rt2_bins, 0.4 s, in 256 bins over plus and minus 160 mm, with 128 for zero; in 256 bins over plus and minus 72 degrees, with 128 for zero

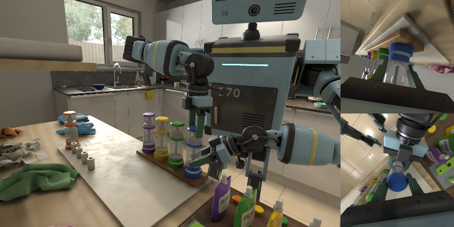R 387 -80 180, 1 1 -100, 68 73 1, 50. L 388 -80 76, 28 -81 -51, 95 32 0, 50. Base. Camera 907 128 380, -83 -49 -25, -51 86 3

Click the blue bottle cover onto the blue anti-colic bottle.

0 128 128 128 128 127 127 108 128 128 128 128 128 128 162 128 128 128
